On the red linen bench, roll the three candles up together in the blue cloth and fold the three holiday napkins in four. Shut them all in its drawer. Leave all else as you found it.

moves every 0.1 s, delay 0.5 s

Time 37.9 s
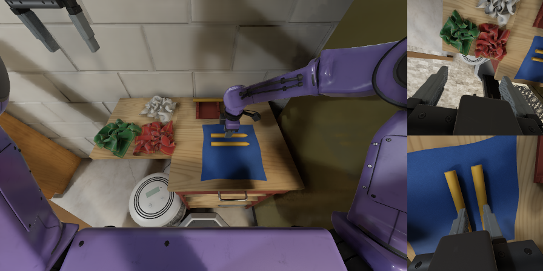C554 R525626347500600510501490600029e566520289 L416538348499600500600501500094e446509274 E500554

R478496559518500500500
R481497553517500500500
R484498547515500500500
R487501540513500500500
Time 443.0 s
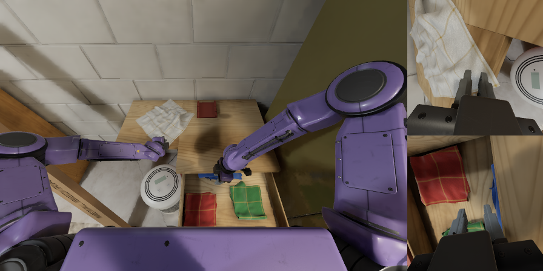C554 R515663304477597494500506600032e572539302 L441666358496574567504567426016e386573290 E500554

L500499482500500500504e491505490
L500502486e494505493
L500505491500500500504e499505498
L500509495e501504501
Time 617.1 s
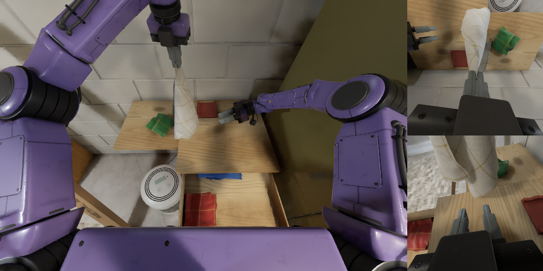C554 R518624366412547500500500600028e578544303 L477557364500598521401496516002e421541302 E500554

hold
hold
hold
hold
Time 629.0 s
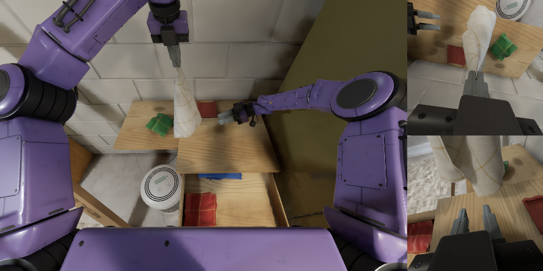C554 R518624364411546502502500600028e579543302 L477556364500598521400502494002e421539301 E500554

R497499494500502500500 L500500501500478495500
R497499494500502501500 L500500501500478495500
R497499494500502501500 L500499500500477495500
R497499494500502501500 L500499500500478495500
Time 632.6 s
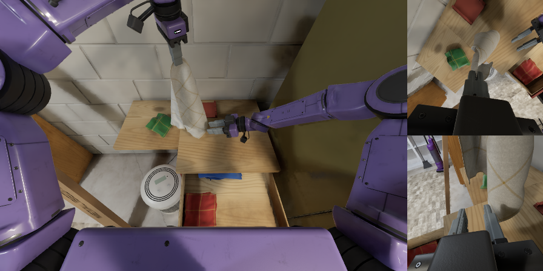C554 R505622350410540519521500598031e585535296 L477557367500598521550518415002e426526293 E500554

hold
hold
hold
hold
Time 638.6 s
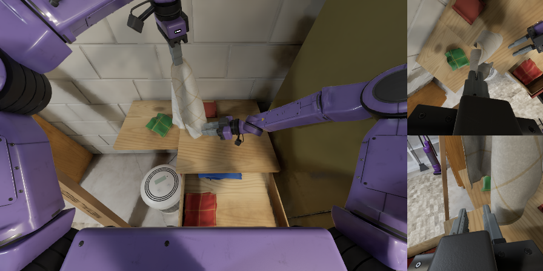C554 R497622348411539523525500597028e584536297 L477556367500598521550518415002e426526293 E500554

R478503504501503502500
R480503504e482505507
R481503505e475500506
R481503505e470495504
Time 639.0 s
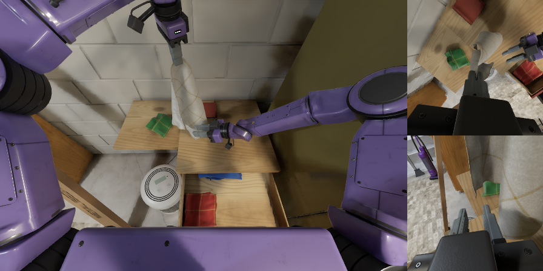C554 R487624348412537529531500595028e581541300 L477557367500598521550518415002e426526293 E500554

R481503506e468495503
R482503507500501500497e469496502
R483502507e475499502
R485502506e482502503
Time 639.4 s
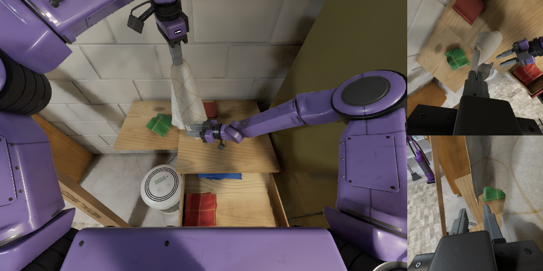C554 R481625349412535532534500594028e578543302 L477557367500598521550518415002e426526293 E500554

R488502505e488504503
R491501504
R494501503
hold
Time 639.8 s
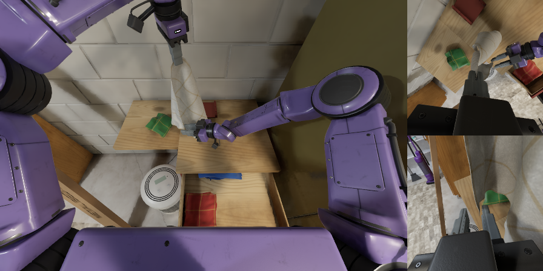C554 R474626351412535532534500594025e568542304 L477556367501598521550518415002e426526293 E500554

hold
hold
hold
hold
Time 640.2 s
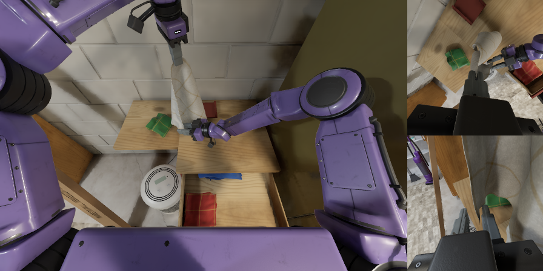C554 R470627353412535532534500594025e562543305 L477557367500598521550518415002e426526293 E500554

hold
hold
hold
hold
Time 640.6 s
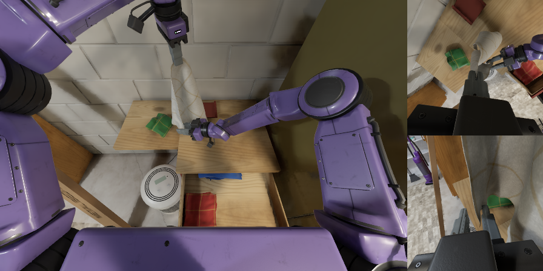C554 R470627353412535532535500594025e562543305 L477557367500598521550518415002e426526293 E500554

hold
hold
hold
hold
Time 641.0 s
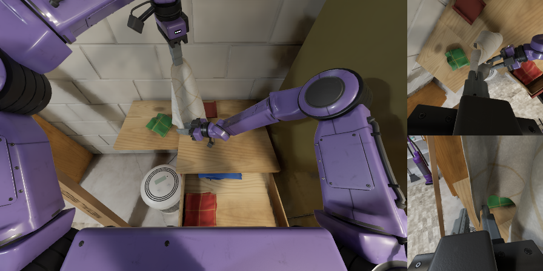C554 R470627353412535532535500594025e562543305 L477557367500598521550518415002e426526293 E500554

hold
R500500500500500500489
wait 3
R500500499500500500493
hold
hold
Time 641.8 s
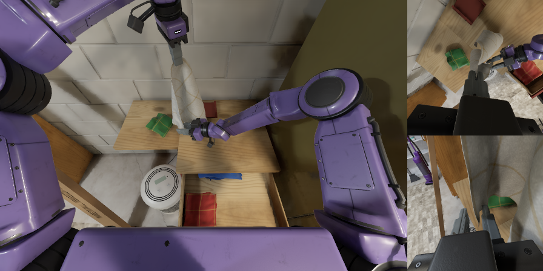C554 R470627353412535532535500594025e562543305 L477557367500598521550518415002e426526293 E500554

R500499500
hold
hold
hold
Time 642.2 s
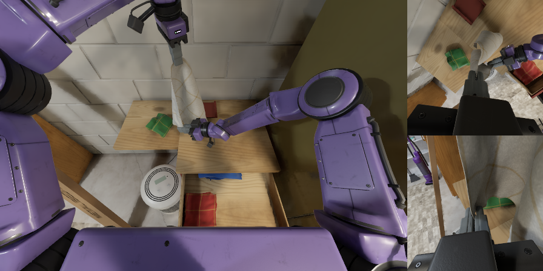C554 R470627353412535532535500594006e562543305 L477557367500598521550518415002e426526293 E500554

hold
hold
hold
hold
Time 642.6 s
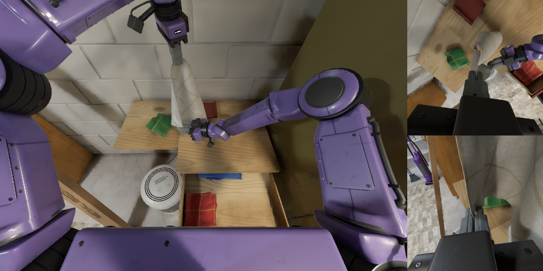C554 R469627353412535532535500594006e562543305 L477557367500598521550518415002e426526293 E500554

hold
hold
hold
hold
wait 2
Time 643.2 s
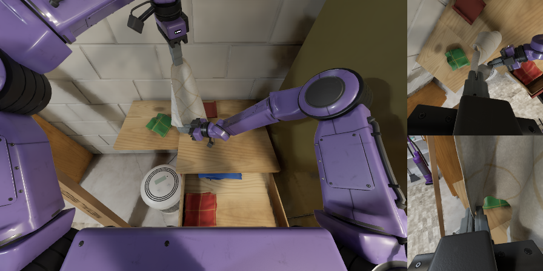C554 R470627353412535532535500594006e562543305 L477557367500598521550518415002e426526293 E500554

hold
hold
hold
hold
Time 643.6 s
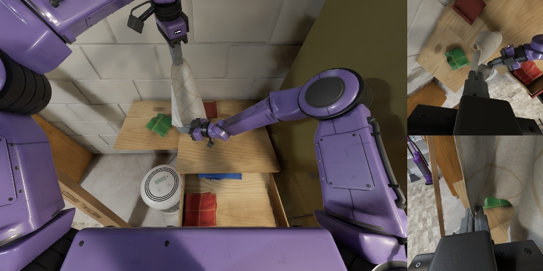C554 R470627353412535532535500594006e562543305 L477557367500598521550518415002e426526293 E500554

hold
hold
hold
hold
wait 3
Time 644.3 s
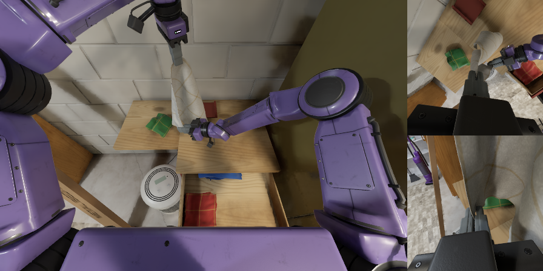C554 R470627353412535532535500594006e562543305 L477557367500598521550518415002e426526293 E500554

hold
hold
hold
hold
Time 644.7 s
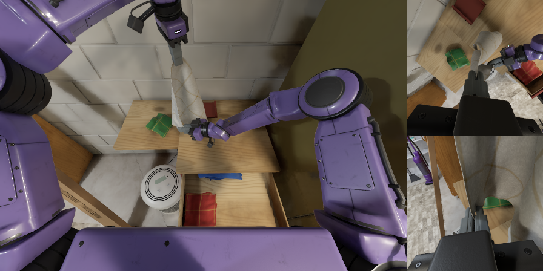C554 R470627353412535532535500594006e562543305 L477557367500598521550518415002e426526293 E500554

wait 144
R501500500500500500509
hold
R500500500500500500485
hold
hold
hold
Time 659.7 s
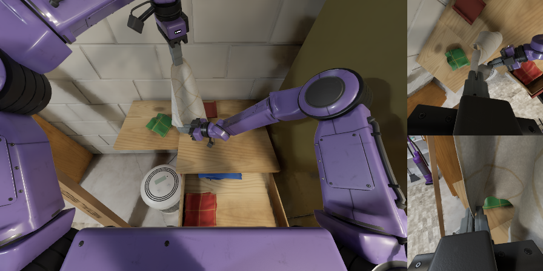C554 R470627353412535532535500594006e562543305 L477557367500598521550518415002e426526293 E500554

hold
hold
hold
hold
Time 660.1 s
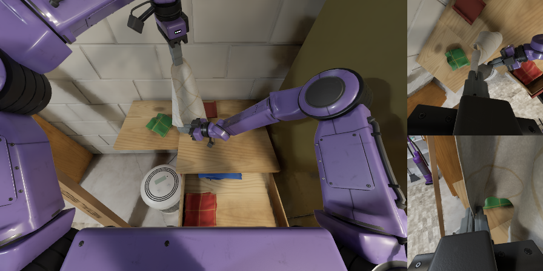C554 R470627353412535532535500594006e562543305 L477557367500598521550518415002e426526293 E500554

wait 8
Re510506502
Re517511503
R502500500 L500500500500498500500
R505499500500499500500e514508502 L501500500500495499500
R507498500500498500500e510502500 L500501500500491499500
R508498500 L499501499500488498500
R509498499500497499500 L499501499500486497500
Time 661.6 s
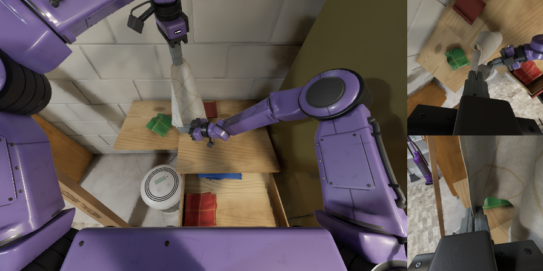C554 R470627353412535532535500594006e564544305 L477557367501598521550518415002e426526293 E500554

R511498500500497499500 L499501500500485497500
R512497500500497499500 L500501500500483496500
R513498500500497499500 L500501500500482496500
R514498500499497499500 L499501500500481496500
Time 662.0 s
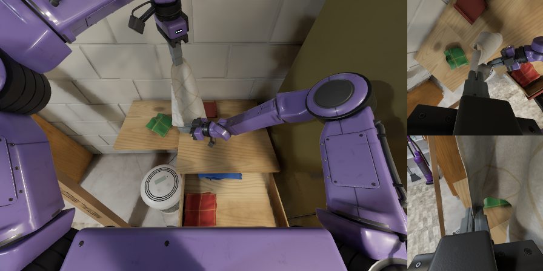C554 R471626353412535531533500594006e568546305 L477557367500598521557517420002e426525293 E500554

R515497500499496498500 L499501500500480496500e500498498
R515496500499496498500 L499502499500479496500
R515496501500496498500e509495496 L499502499500478496500
R515496501500496499500 L499502500500478495500
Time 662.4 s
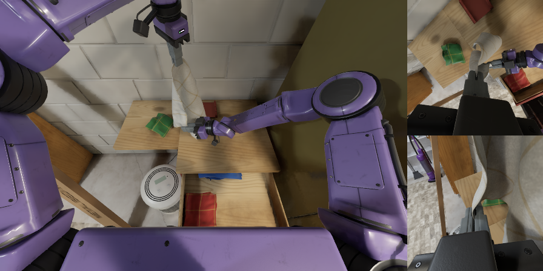C554 R475626353411536529531500595006e570545305 L477557367500598521570515430002e427524292 E500554

R516496501500496499500 L500502500500479495500
R517496501500496498500 L500502500500479495500
R516497501499497498500 L500501500500479496500
R515497502499497498500 L499501500500479496500
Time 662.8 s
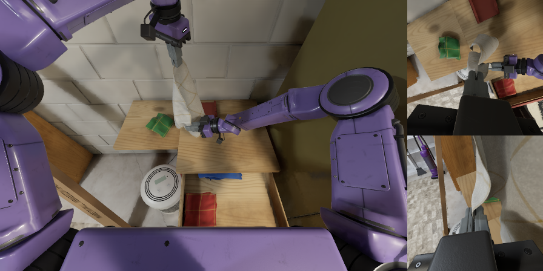C554 R480625353411538524527500596006e572542303 L476558367500598521585511449002e427523291 E500554

R515496503500497498500 L499501500500480495500
R515496504500496497500 L499502500500480495500e499498498
R515496506500496497500 L499502500500480495500
R515495507500496497500 L499502501500479495500
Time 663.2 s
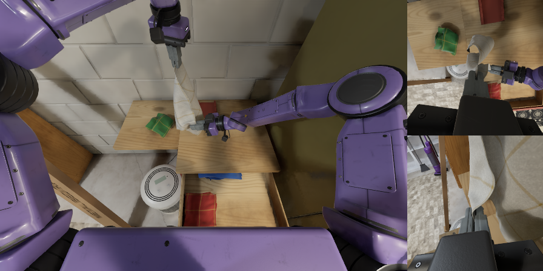C554 R485623354410539521522500597006e574541302 L476558367500598521596506472002e427522290 E500554

R516496509499496497500 L499502501500479494500
R516495510499496496500 L500502501500479494500
R517495511499496496500 L500502501500479494500
R517494511500497496500 L499501501500479494500
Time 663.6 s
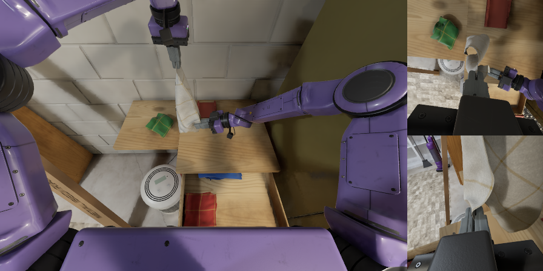C554 R490622355411542517519500598006e575538301 L476559367500598521600501495002e428520289 E500554

R517494512500497495500 L499502502500479493500
R517494512500497495500 L499502502499479493500
R517494513499496495500 L500502502499479493500e499500500
R518493513499497495500 L500501502499480494500
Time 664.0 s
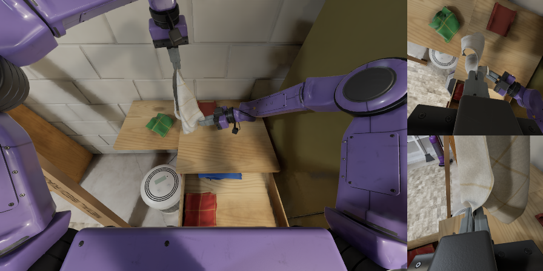C554 R496620358412546512513500599006e574536300 L476560368502598521597494523002e429519287 E500554

R518493512499497494500 L500502502499481494500
R518492512500497494500e493496499 L500502502499482493500
R518492511500497494500e492496499 L499502501499483493500
R518490511500497494500 L499502501499484493500
